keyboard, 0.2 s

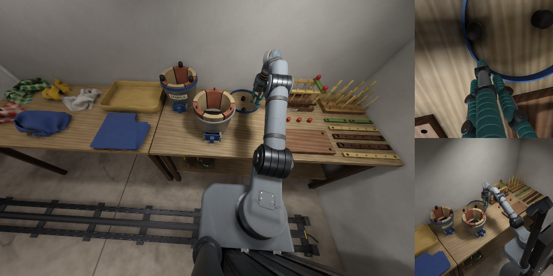R 318 655 689, 0 100 0, -45 0 89, 27. Base. Camera 726, 0 84 54, 100 0 0

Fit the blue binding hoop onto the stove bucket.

> d2 f18 w1
